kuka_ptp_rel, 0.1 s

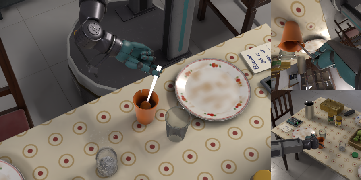R joints -57 81 126 61 -83 129, 234 648 155, -47 88 -4, -53 -32 -79, 0, tips 15 43 122, 23 55 121, 7 52 123, -8 29 64, -17 31 57. Torso joints 613. Camera 671 1319 1243, -27 -49 -83, -88 48 0

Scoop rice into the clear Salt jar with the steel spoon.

PTP_REL {A1 -1.03, A2 -1.11, A3 -29.7, A4 -1.19, A5 6.67, A6 -10.35}
